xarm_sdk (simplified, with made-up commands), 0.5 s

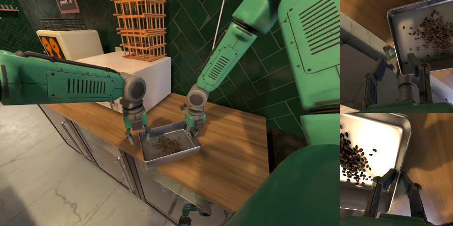R 388 -383 991, 1 0 -100, -29 -96 0, 4. L 452 -156 1060, 0 0 -100, -28 -96 0, 46. Base. Head -36 36. Camera 115 -56 1428, 65 -47 -59, -59 -81 0
right.set_servo_cartesian([388.2, -383.4, 991.5, -180.0, -0.5, -16.6])
right.set_gripper_position(26)
left.set_servo_cartesian([452.1, -155.7, 1060.4, -179.8, 0.0, -16.5])
left.set_gripper_position(338)
base.move(0.0, 0.0, 0.0)
head.move(-35.9, 36.0)

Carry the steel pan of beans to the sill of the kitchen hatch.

right.set_servo_cartesian([388.1, -383.4, 991.8, -180.0, -0.3, -16.6])
right.set_gripper_position(0)
left.set_servo_cartesian([451.9, -155.6, 1046.7, -179.8, 0.0, -16.5])
